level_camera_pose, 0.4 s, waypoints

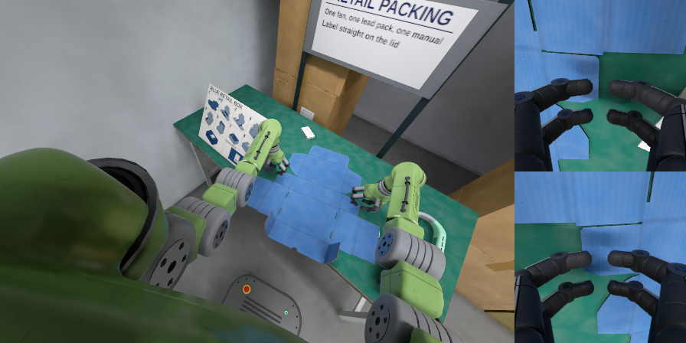R 443 758 365, -19 98 9, -88 -21 43, 15, tips 18 -15 131, 18 16 130, -18 15 130, -18 -15 131. L 92 757 539, 18 98 -10, -88 21 43, 15, tips 18 16 130, 18 -15 131, -18 -15 131, -18 15 130. Base. Camera 793, 0 82 58, 100 0 0
R611690341481598509412479543015t500500500i500500500m500500500r500500500 L523689385518598490412521543015t500500500i500500500m500500500r500500500 B500500500

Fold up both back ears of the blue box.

R611691339481598509412479543015i500501500 L524691382518598491412520543015r500501500
